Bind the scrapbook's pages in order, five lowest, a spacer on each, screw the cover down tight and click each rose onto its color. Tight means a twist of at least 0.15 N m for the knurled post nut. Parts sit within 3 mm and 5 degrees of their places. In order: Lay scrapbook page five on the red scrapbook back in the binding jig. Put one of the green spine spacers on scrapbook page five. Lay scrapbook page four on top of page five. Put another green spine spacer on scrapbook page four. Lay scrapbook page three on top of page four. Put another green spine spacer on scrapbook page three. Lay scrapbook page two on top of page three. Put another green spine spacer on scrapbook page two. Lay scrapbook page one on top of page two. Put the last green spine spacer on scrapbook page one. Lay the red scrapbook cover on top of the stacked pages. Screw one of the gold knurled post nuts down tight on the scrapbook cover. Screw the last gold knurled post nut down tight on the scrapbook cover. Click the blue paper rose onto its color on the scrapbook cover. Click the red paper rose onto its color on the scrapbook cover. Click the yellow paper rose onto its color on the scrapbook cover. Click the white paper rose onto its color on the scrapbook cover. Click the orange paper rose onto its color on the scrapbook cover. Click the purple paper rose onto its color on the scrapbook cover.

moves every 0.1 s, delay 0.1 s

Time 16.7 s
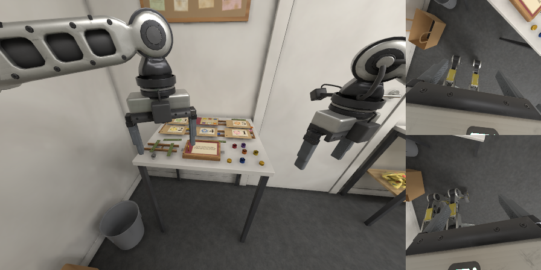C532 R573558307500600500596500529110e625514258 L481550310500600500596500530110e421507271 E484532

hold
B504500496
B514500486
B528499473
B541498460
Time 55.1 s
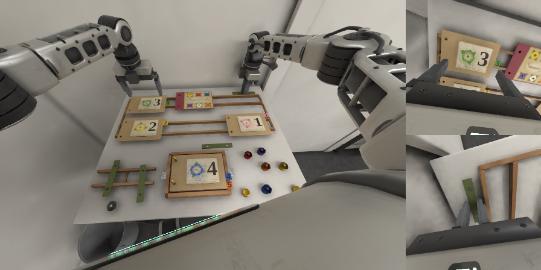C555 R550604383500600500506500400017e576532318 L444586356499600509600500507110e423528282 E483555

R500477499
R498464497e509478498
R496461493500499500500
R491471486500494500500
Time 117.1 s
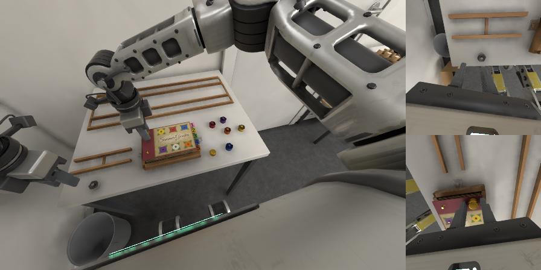C555 R455590310501600500465500594030e523513312 L416586268500600500600500502034e375526209 E483555

R499501500500455500500
R499501500500442500500
R500500500500439500500
R500500500500439500500
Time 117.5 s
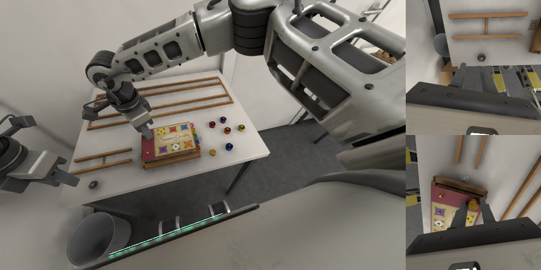C555 R454590310500600500422500562030e523515313 L416586268500600500600500502034e375526209 E483555

R500499500500439500500
R500499500500439500500
R500500500500439500500
R500501500500439500500
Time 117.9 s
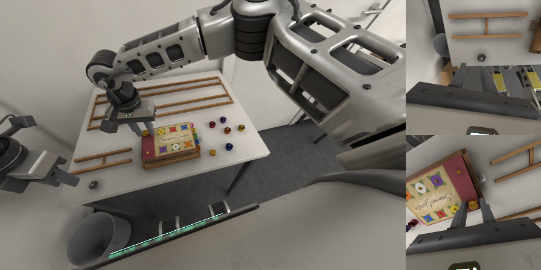C555 R454590310500600500403500477030e524517314 L416586268500600500600500502034e375526209 E483555

R500500500500439500500
R500499500500439500500
R500500500500439500500
R500500500500439500500
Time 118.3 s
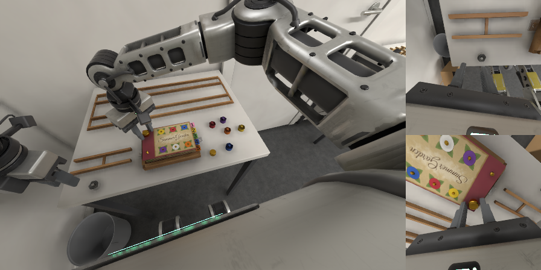C555 R454590310500600500457500410030e525520314 L416586268500600500600500502034e375526210 E483555

R500500500500439500500
R500500500500439500500
R500500500500439500500
R500500500500439500500
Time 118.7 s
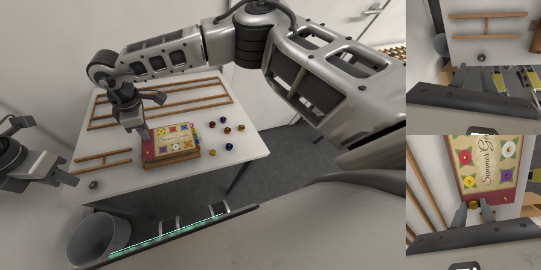C555 R454590310500600500544500410030e525521315 L416586268500600500600500502034e375526209 E483555

R500500500500439500500
R500499500500439500500
R500499500500439500500
R500500500500439500500
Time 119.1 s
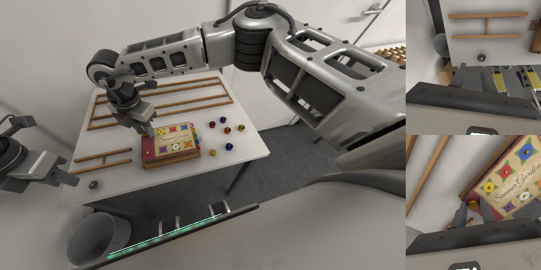C555 R454590310500600499598500478030e525523315 L416586268500600500600500502034e375526209 E483555

R500500500500439500500
R500500500500439500500
R500500500500439500500
R500500500501439500500e500498500
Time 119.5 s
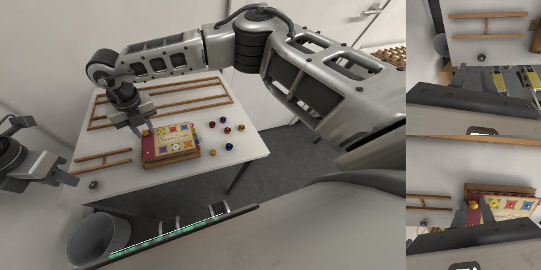C555 R454590310500600499578500563030e526524315 L416586268500600500600500502034e375526209 E483555

R500500500501441500500
R500500500500459500500
R500500500500483499500
hold
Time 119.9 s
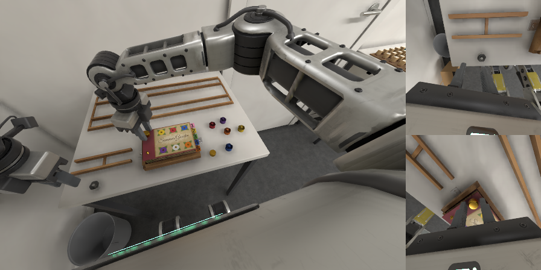C555 R454591310500600500510500599030e525525315 L416587268500600500600500502034e375526210 E483555

R500500500500500500500
hold
R500500500500500500470
hold
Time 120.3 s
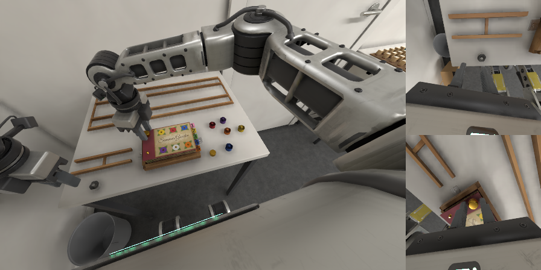C555 R454591310500600500507500600030e525525315 L416587268500600500600500502034e375526210 E483555

hold
hold
R500500500500502500500
R500500500500520500500
R500500500500544500500
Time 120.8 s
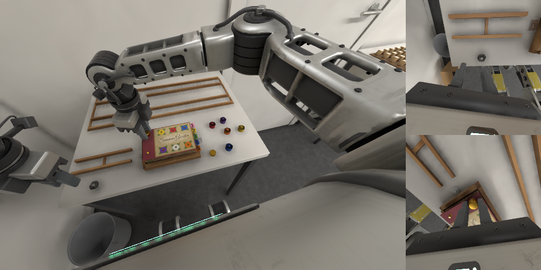C555 R454591310501600500508500600022e525525315 L416587268500600500600500502034e375526210 E483555

R500500500500557500500
R500500500500560500500
R500500500500561500500
R500500500500561500500
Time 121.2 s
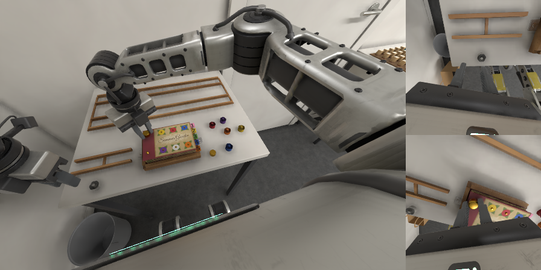C555 R454591310501600500573500568022e525524315 L416587268500600500600500502034e375526210 E483555

R500500500500561500500e501496500
R500500500501561500500
R500500500501561500500
R500500500500561500500
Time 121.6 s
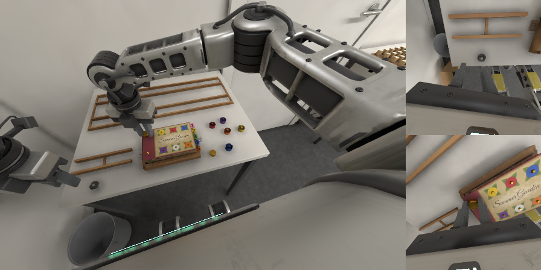C555 R454591310500600500599500485022e525523315 L416587268500600500600500502034e375526210 E483555

R500500500500562500500
R500500500500562500500e499493499
R500500500500561500500
R500500500500561500500
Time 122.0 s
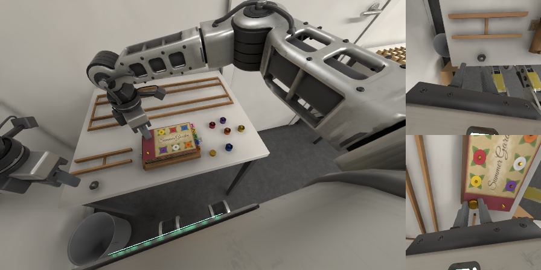C555 R454590310500600499549499413022e525521314 L416587268500600500600500502034e375526210 E483555

R500500500500561500500
R500500500501561500500
R500500500501561500500
R500500500500561500500
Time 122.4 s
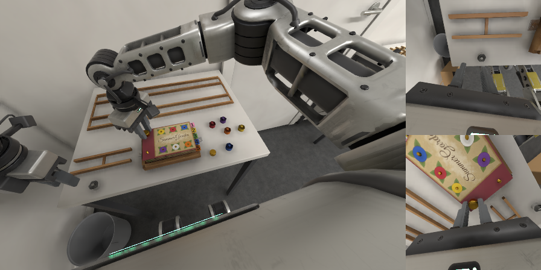C555 R454590310500600500463500407022e525519314 L416586268500600500600500502034e375526209 E483555

R500500500500561500500
R500500500500561500500
R500500500500561500500
R500500500500561500500
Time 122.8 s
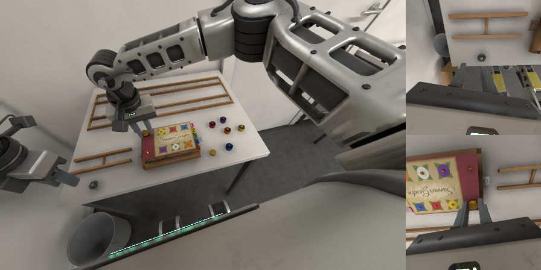C555 R454590310500600500404500471022e524517314 L416586268500600500600500502034e375526209 E483555

R500500500500561500500
R500500500500561500500
R500500500500561500500
R500500500500560500500
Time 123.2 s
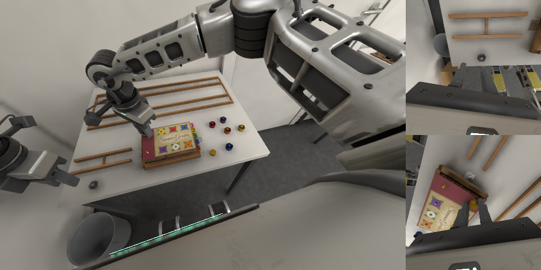C555 R454590310500600500418500557022e524515313 L416586268500600500600500502034e375526209 E483555

R500500500500541500500
R500500500500517500500
hold
hold
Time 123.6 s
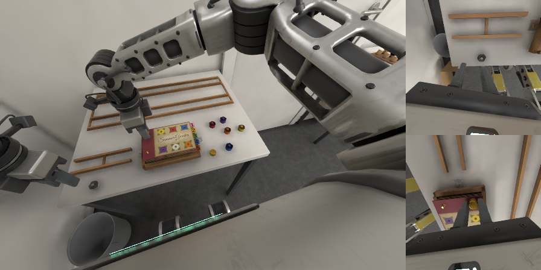C555 R454590310500600500463500593022e523514313 L416586268500600500600500502034e375526209 E483555

R500500500500500500510
R500500500500500500508
hold
hold
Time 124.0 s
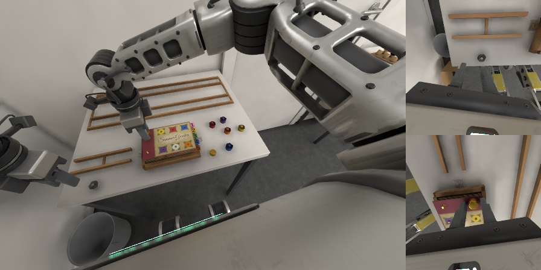C555 R454590310500600500464500593030e523514313 L416586268500600500600500502034e375526209 E483555

R500500500500498500500
R500500500500480500500
R500500500500456500500
R500500500500443500500
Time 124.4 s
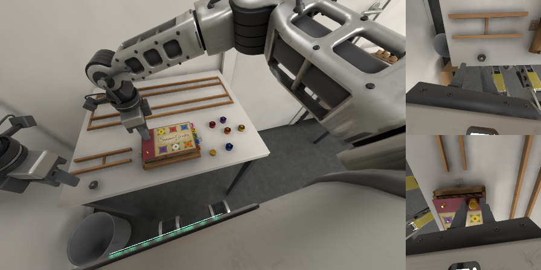C555 R454590310500600500453500588030e523514313 L416586268500600500600500502034e375526210 E483555

R499500500500440500500
R500500500500439500500
R500500501500439500500
R500500500500439500500e502503501
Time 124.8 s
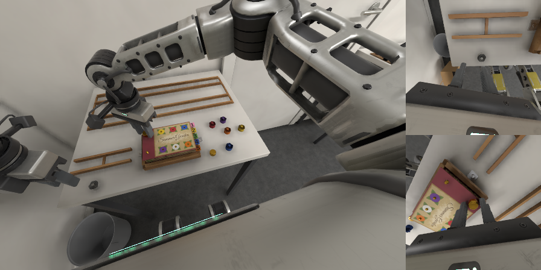C555 R454590310500600500402500522030e524517314 L416586268500600500600500502034e375526210 E483555

R500500500500439500500
R500500500500439500500
R500500500500439500500
R500500500500439500500
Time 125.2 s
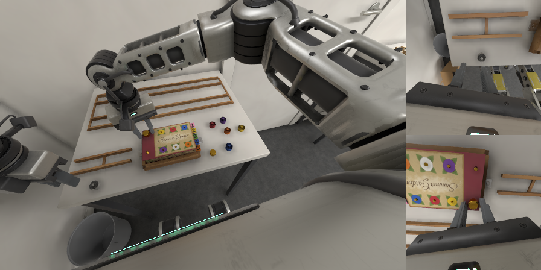C555 R454590310500600500422500437030e524519314 L416586268500600500600500502034e375526210 E483555

R500500500500439500500
R500500500500439500500
R500500500500439500500
R500500500500439500500
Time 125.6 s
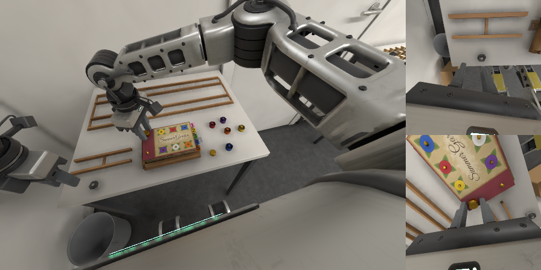C555 R454590310500600500500500400030e525521314 L416586268500600500600500502034e375526210 E483555

R500500500500439500500
R500500500500439500500
R500500500500439500500
R500500500500439500500
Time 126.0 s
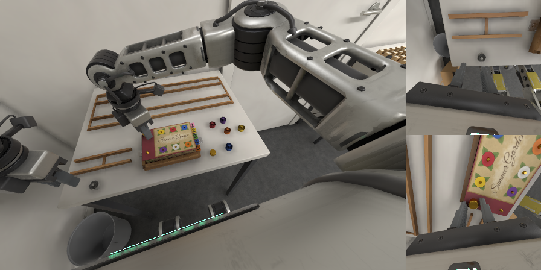C555 R454590310500600500578500438030e525522315 L416586268500600500600500502034e375526210 E483555

R500500500500439499500
R500500500500439499500
R500500500500439500500
R500500500499439500500
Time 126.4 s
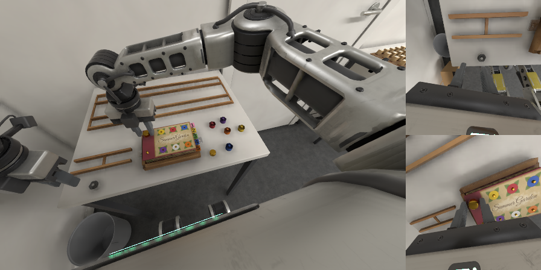C555 R454590310500600500597500523030e525524315 L416586268500600500600500502034e375526210 E483555

R500500500500439500500
R500500500500439500500
R500500500500440500500
R500500500500459500500
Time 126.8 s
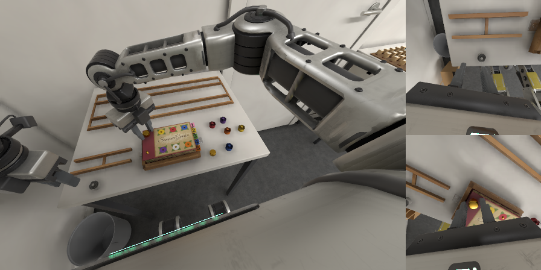C555 R454590310500600500543500590030e526525315 L416586268500600500600500502034e375526210 E483555

R500500500500483500500
hold
hold
R500501500500500500470
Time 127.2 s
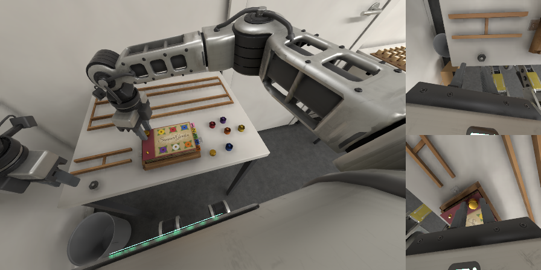C555 R454590310500600500507500600030e526525315 L416586268500600500600500502034e375526210 E483555

hold
R500500500
hold
R500500500501502500500
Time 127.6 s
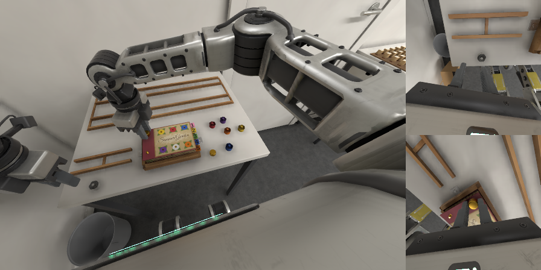C555 R454590310500600500507500600022e526525315 L416586268500600500600500502034e375526210 E483555

R500500500501521500500
R500500500500544500500e497495499
R500500500500557500500
R500500500500560500500
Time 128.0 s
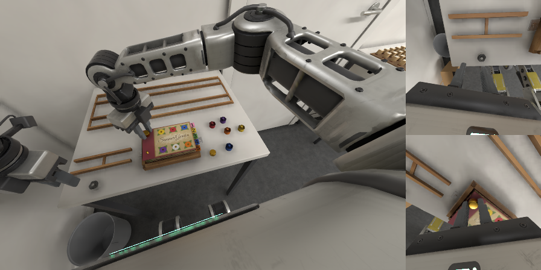C555 R454590310500600500547500588022e525524315 L416586268500600500600500502034e375526210 E483555

R500500500500561500500
R500500500500561500500
R500500500500561500500
R500500500500561500500
